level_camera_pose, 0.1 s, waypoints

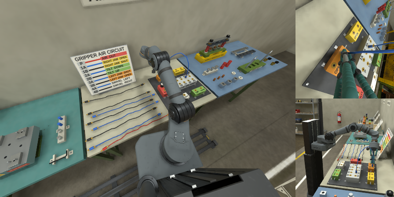R 161 620 763, 60 76 25, 71 -65 28, 11. Base. Head -13 55. Camera 714, 0 82 57, 100 0 0
R540655441560576525571435528011 B500500500 E500500

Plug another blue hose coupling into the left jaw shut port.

R541659441557578524573438528000 E501500
